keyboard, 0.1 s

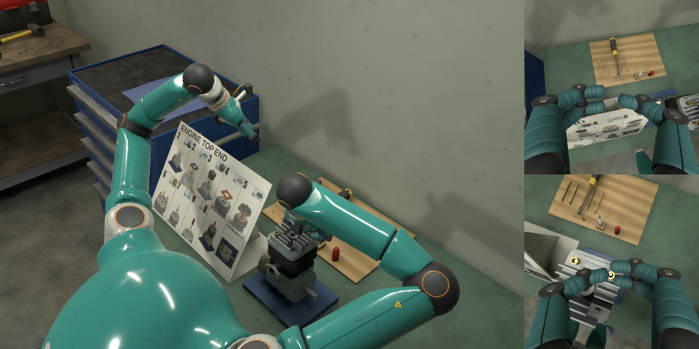R 120 788 830, 24 87 43, 90 -3 -44, 3, tips 0 -12 130, 12 6 130, -12 9 131. L -22 671 1066, 51 82 27, 45 1 -89, 15, tips 0 17 129, 12 -16 131, -12 -16 130. Base. Camera 1017, 0 60 80, 100 0 0

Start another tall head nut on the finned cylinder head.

R> x3 middle 0 2 1
